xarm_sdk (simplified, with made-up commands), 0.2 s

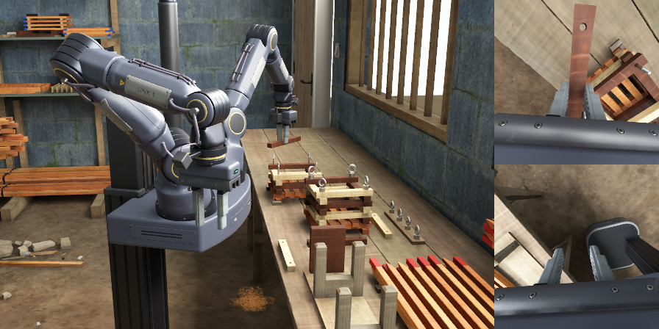R 240 -466 283, 0 0 -100, -99 16 0, 38. L 155 670 189, 0 1 -100, 87 -50 0, 21. Base. Camera 569 -1402 670, -25 93 -27, 97 26 -1
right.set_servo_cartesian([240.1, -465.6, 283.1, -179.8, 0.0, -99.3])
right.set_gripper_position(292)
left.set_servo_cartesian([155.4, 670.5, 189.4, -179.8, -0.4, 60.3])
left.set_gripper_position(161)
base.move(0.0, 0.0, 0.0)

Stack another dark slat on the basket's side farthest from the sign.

right.set_servo_cartesian([240.1, -465.4, 283.2, -179.9, 0.1, -99.3])
left.set_servo_cartesian([164.3, 622.9, 197.0, -180.2, -0.2, 76.3])
left.set_gripper_position(0)
base.move(-0.1, 0.1, 0.0)
